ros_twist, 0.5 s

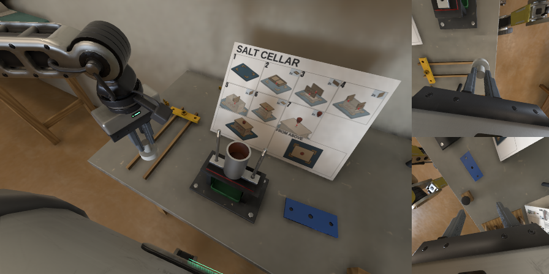R 299 -300 290, 0 0 -100, 92 -39 0, 70. L 289 241 182, 0 0 -100, -92 40 0, 18. Base. Head 20 52. Camera 111 26 509, 58 21 -79, 34 -94 0

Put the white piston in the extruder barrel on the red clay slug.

right_twist: {linear: {x: 0.000, y: 0.000, z: 0.000}, angular: {x: 0.00, y: 0.00, z: 0.00}}
right_gripper: {position: 0.070}
left_twist: {linear: {x: 0.008, y: -0.167, z: 0.142}, angular: {x: 0.00, y: 0.00, z: 0.00}}
left_gripper: {position: 0.000}
cmd_vel: {linear: {x: 0.000, y: 0.000}, angular: {z: 0.000}}
head: {pan: 0.00, tilt: 0.00}
